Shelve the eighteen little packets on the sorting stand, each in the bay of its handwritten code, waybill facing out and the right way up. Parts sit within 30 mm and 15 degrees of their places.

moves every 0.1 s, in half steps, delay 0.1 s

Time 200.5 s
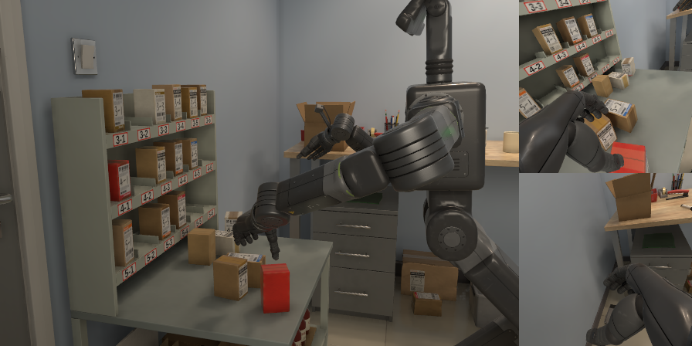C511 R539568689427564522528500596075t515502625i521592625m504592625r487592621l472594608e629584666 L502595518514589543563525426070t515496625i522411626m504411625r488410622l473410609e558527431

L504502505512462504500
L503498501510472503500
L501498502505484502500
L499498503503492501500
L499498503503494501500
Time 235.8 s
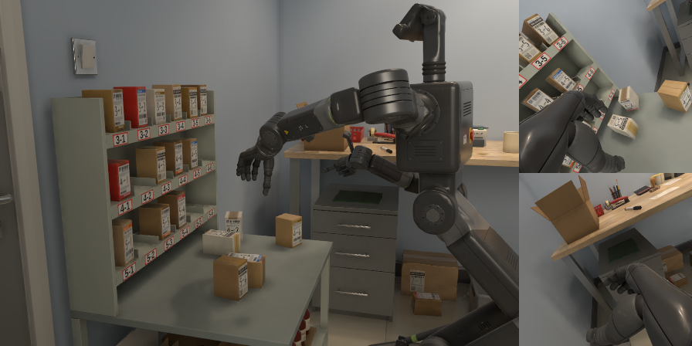C511 R572589725431547556563500578075t515502625i521592625m504592625r487592621l472594608e660599686 L499570575490597523541525412075t515499624i521409625m503409625r488408621l472407608e562508487

B500501500
B498506500
B496515500
R499500498 B494524500
B492533500
B490541500
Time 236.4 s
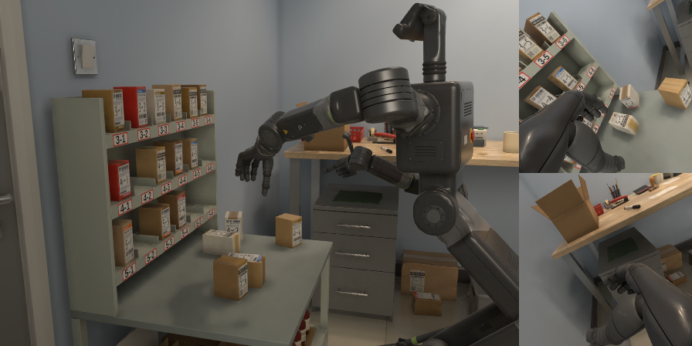C511 R571589721431547555563501578075t515502625i521592625m504592625r487592621l472594608e659599681 L498570571490597522541525412075t515499624i521409625m503409625r488408621l472407608e560508482

L499500496 B488548500
B487553500
B485558501
B484562501
B483565500
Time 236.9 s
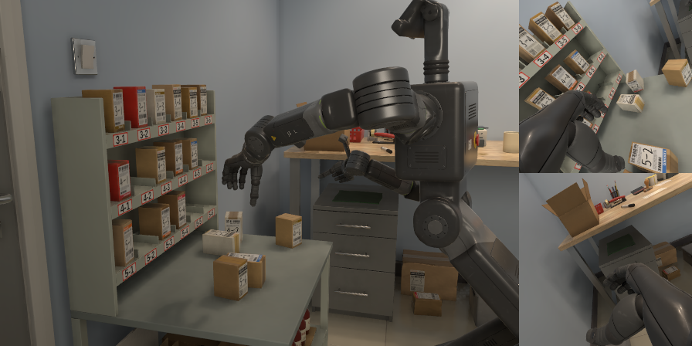C511 R564589698431547556563500578075t515502625i521592625m504592625r487592621l472594608e651599656 L491570548490597523541525412075t515499624i521409625m503409625r488408621l472407608e553508457

B484566500
B484566500
B484566501
B484562500
B484560500
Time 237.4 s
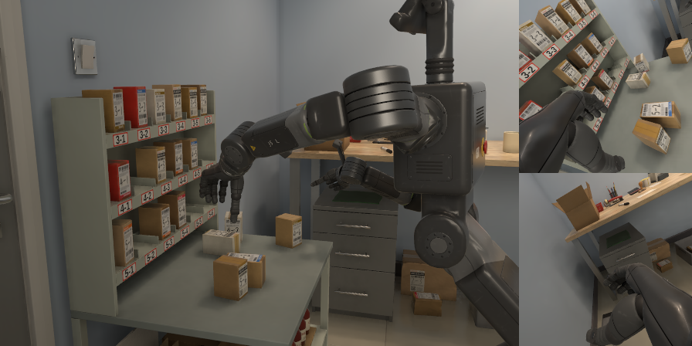C511 R553589661431546556563500578075t515502625i521592625m504592625r487592621l472594608e641599622 L480570511490597523541525412075t515499624i521409625m503409625r488408621l472407608e543508424

B486555500
B488549500
B490541500
B491534500
B493526500
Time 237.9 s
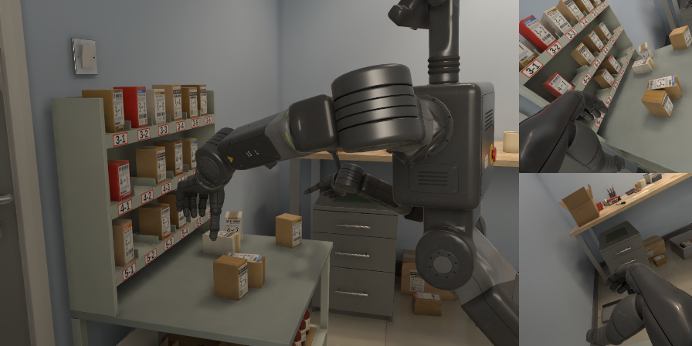C511 R546589636431546556563500578075t515502625i521592625m504592625r487592621l472594608e633599596 L473570485490597523541525412075t515499624i521409625m503409625r488408621l472407608e535508397

B496517500
hold
hold
hold
hold
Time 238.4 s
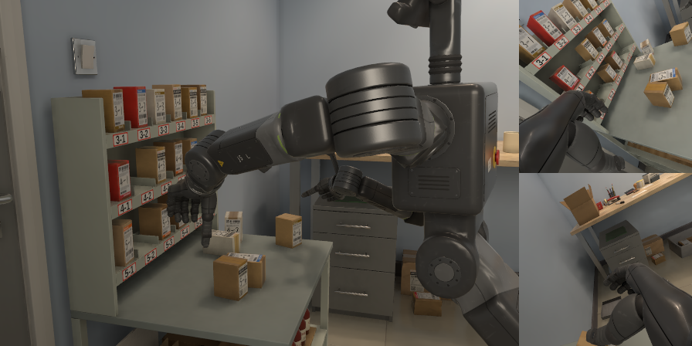C511 R543589626431547556563500578075t515502625i521592625m504592625r487592621l472594608e631599588 L470570476490597523541525412075t515499624i521409625m503409625r488408621l472407608e533508389

hold
hold
hold
hold
hold
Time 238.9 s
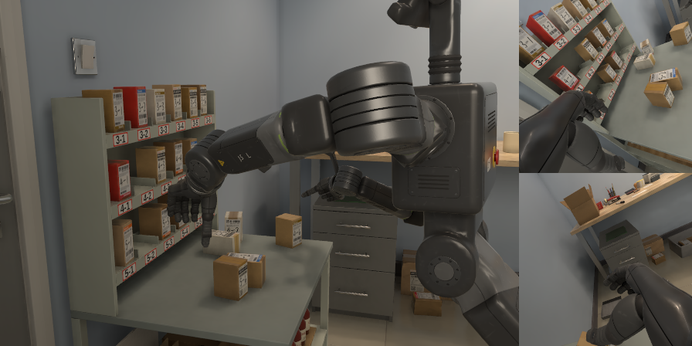C511 R543589626431546555563500578075t515502625i521592625m504592625r487592621l472594608e631599588 L470570476490597523541525412075t515499624i521409625m503409625r488408621l472407608e533508389

R484516484
R467532465
R449554456500498500500 L498500501
R445566468e468510475
R449578492e475504488
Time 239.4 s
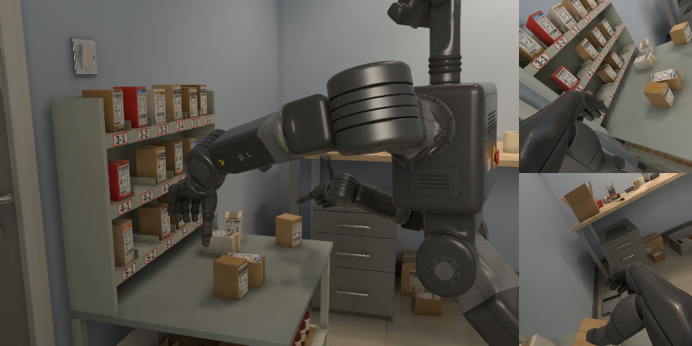C511 R537595621431546555562500578075t515502625i521592625m504592625r487592621l472594608e626601583 L470570476490597523541525412075t515499624i521409625m503409625r488408621l472407608e533508389

R457580517498498501500e480500498
R465574527497498499500
R473562526
R479544520
R486532513
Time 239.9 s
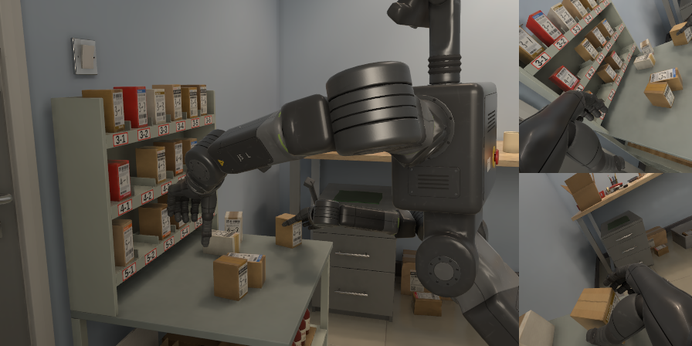C511 R527613623430547555562500579075t515502625i521592625m504592625r487592621l472594608e621601581 L470570476490597523541525412075t515499624i521409625m503409625r488408621l472407608e533508389

R494516506 L501498502
hold
R501500502
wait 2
Rt500504500i500495500m500495500r500495500l500496501
hold
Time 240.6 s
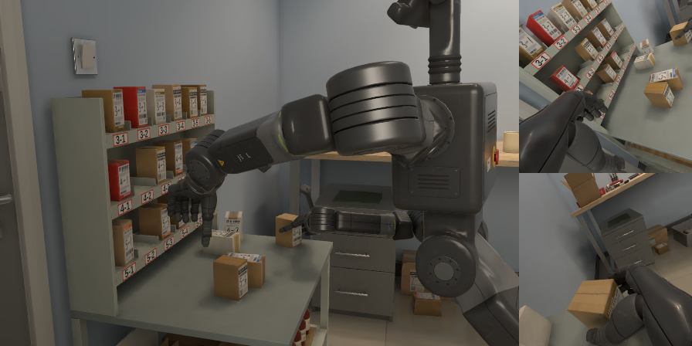C511 R525617624430547554562500579075t515502625i521592625m504592625r487592621l472594608e619601581 L470570476490597523541525412075t515499624i521409625m503409625r488408621l472407608e533508389

Rm500495500r500495500l500496501
Rt500503500i500495500m500495500r500495500l500493501
Rt500503500i500495500m500495500r500495500
Rt500503500i500495500m500495500r500495500l500494500
Rt500503500i500495500m500495500r500495500l500496500
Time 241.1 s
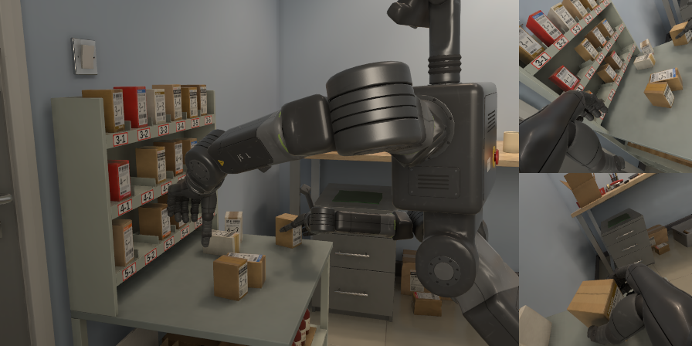C511 R525617624430547554562500579063t515507625i521584625m504584625r487584621l472584610e619601581 L470570476490597523541525412075t515499624i521409625m503409625r488408621l472407608e533508389

Rt500504500i500495500m500495500r500495500l500496500
Ri500495500m500495500r500495500l500495500
Rt500504500i500495500m500495500r500495500
Rt500503500i500499500m499500500r500495500l500497500
Rt500509500i500497500m500500499r500499500
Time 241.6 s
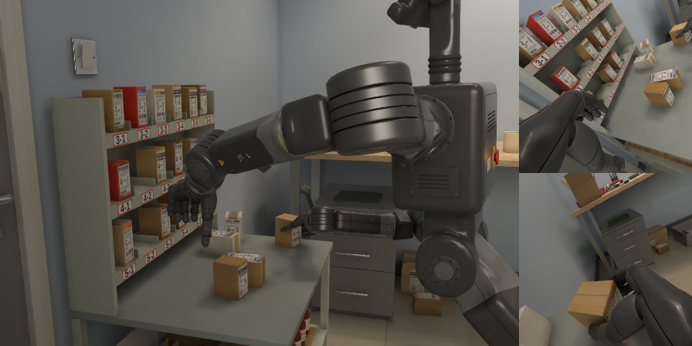C511 R525617624430547554562500579054t515509625i521578626m504578625r487578622l472578609e619601581 L470570476490597523541525412075t515499624i521409625m503409625r488408621l472407608e533508389

Rt500515498i500495499m500499499r500499500
Rt500516498i500494499m500497499
R499488503t500516498i500492499m500495500l500498500
R495466504i500491499m500494500l500497500
R480442509500496500500e481494517
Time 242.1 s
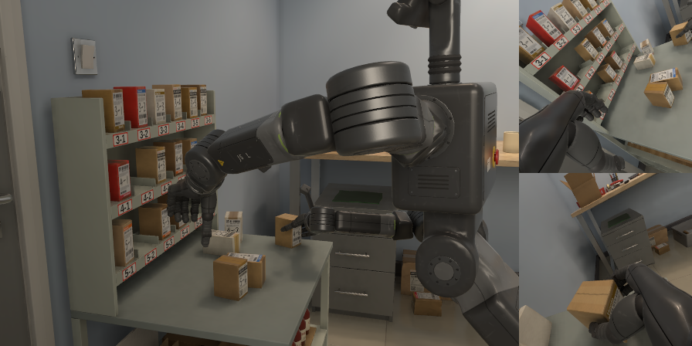C511 R525617624431547554562500579051t516512624i521578625m504578625r487578622l472576609e619601581 L470570476490597523541525412075t515499624i521409625m503409625r488408621l472407608e533508389

R460426514501494502500r501497499e462490526
R444418517501492502500m500495499l501500500e446484527
R434416518500490500500
R429416520500490500500
R429418520500490500500
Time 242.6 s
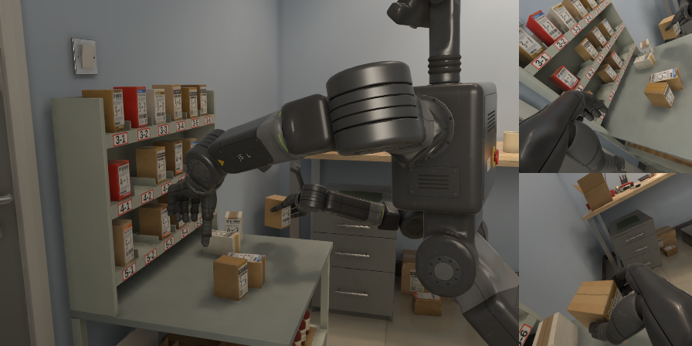C511 R514600627428547551557500582051t516511624i521577625m504577625r488577621l472575609e609598586 L470570476490597523541525412075t515499624i521409625m503409625r488408621l472407608e533508389

R429418520500490500500e429462539
R431414520500490500500e429452552
R431414521500490500500e430450543
R432416519498490501500e431450528
R432416517499490503500e434438535
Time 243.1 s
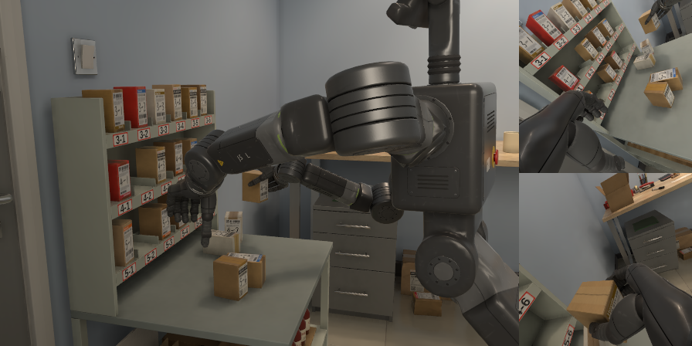C511 R496579632424547544550500586051t516511624i521577625m504577625r488577621l472575609e591589595 L470570476490597523541525412075t515499624i521409625m503409625r488408621l472407608e533508389

R432412519501490502500e436434537
R437416519502490499500e438436523
R436416518500490500500e438440511
R444424515500492500500
R455436511500492500500
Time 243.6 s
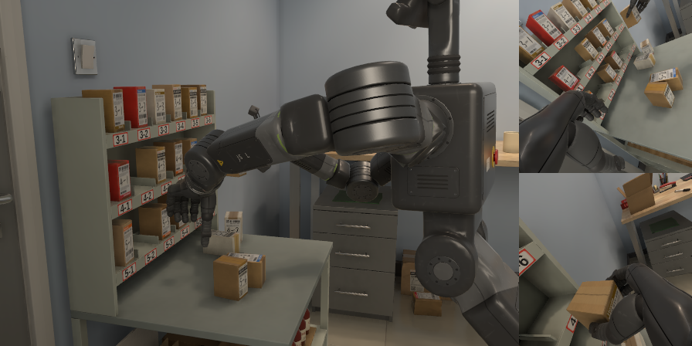C511 R479559636420547538543500590051t516511624i521577625m504577625r488577621l472575609e575574601 L469570476490597523541525412075t515499624i521409625m503409625r488408621l472407608e533508389

R473456507
R489476504
hold
hold
hold
hold
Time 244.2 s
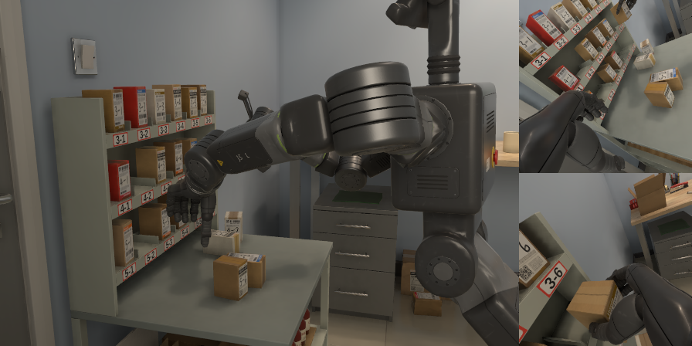C511 R471550637419547535540500592051t516511624i521577625m504577625r488577621l472575609e569567601 L469570476490597523541525412075t515499624i521409625m503409625r488408621l472407608e533508389

R504498499
R506496498
Rr500498500l499500500
hold
hold
R476500510500498500500
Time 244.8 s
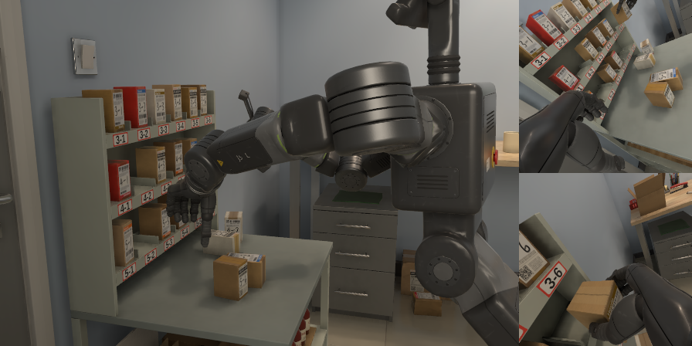C511 R472550637419547535540500592051t515511624i521577625m504577625r488577622l471575609e569567601 L469570476490597523541525412075t515499624i521409625m503409625r488408621l472407608e533508389

R451502519502498499500l501499500
R434502523
R433502521
R437498519500500500500
R447496518
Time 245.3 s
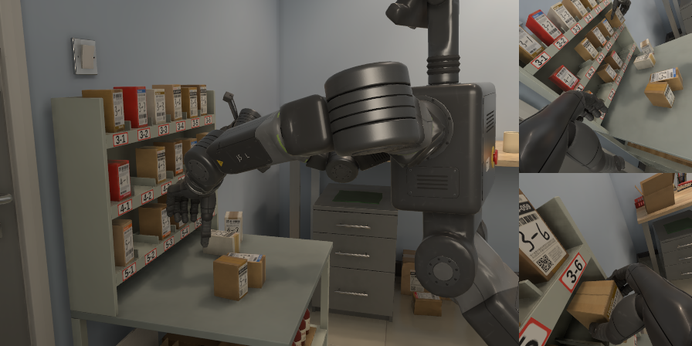C511 R458551642419547535539499592051t515511624i521577625m504577625r488577622l472574609e562560598 L469571476490597523541525412075t515499624i521409625m503409625r488408621l472407608e533508389

R458498514
R469502508
R482506504
R492508503
R499506503
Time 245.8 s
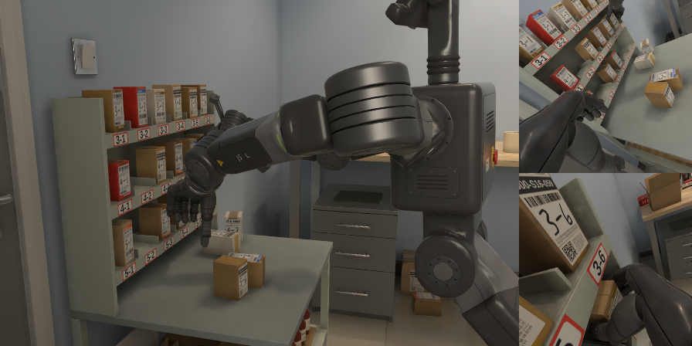C511 R449552644419548535539499592051t515511624i521577625m504577625r488577622l472574609e554549593 L469571476490597523541525412075t515499624i521409625m503409625r488408621l472407608e533508389

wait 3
Rt500508499i500496499m500497499r500499500
R504498501t500501500i499500500m500499500r499500500
Rt500499500i500501500m500501500r500501500l500501500
Rt500499500i500502500m500502500r500502500l500502500
R503496501t500499500i500502500m500503500r500503500l500503500
Rt500498500i500503500m500503500r500503500l500504500
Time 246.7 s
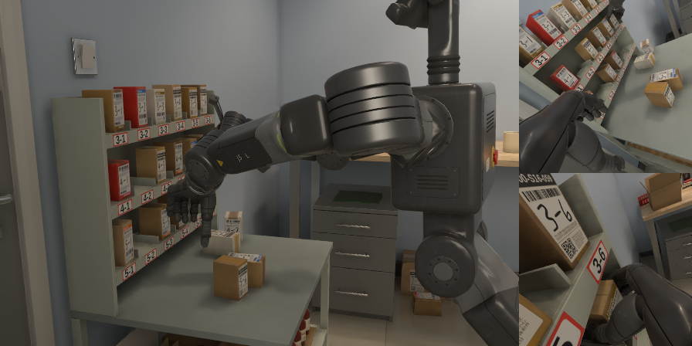C511 R449553644419548535539499592055t516509624i521579625m504579625r487579622l472576609e554549593 L469571476490597523541525412075t515499624i521409625m503409625r488408621l472407608e533508389

Rt499493500i500509500m500509500r500510500l500513500
R504496501t499491500i500512500m500512500r500512500l500516498 L501498502
R516498497t499494500 L495508510498508505500
R527502493t500498500m500505500e520526516 L486520520495516510500
R537502490t500501500i500501500 L477534531493524515500
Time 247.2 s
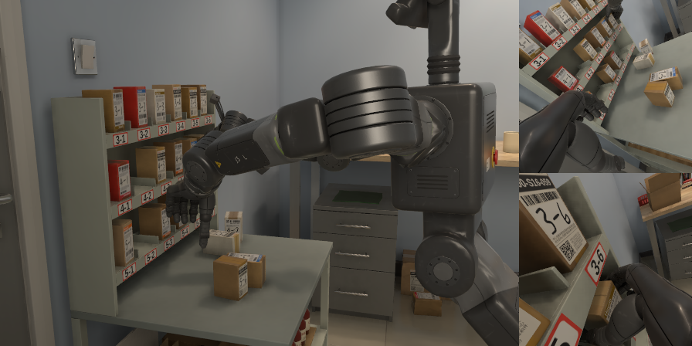C511 R451552644419547535539499592076t515501624i521591625m504591625r487591622l473590609e554550594 L468572477489597522538525411075t515499624i521409625m503409625r488408621l472407608e532509389

R540500488 L472540537491526518500
R555502481499502498500 L472544541492530520500
R570502476 L470542542491530522500
R590504480497502497500 L469544545491530522500
R604510490495502498500e565560529 L471542544488530521500
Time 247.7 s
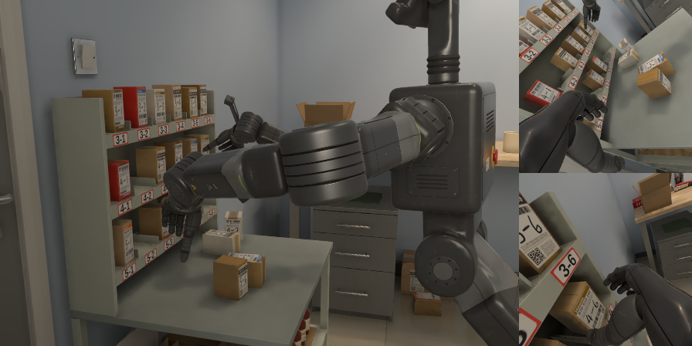C511 R464554639420548535540499592075t515502624i521592625m504592625r487592622l473590609e563561598 L460583486478596519511522403075t515499624i521409625m503409625r488408621l472407608e520524395

R613514504496504495500e573554534 L470544548488530521500
R615516516496504495500e577548535 L470542548488530521500
R613516522496504495500e579542532 L470544548488530521500
R612516525496504495500e582538531 L470544548488530521500
R613518527496504493500e584532528 L472542548488528521500
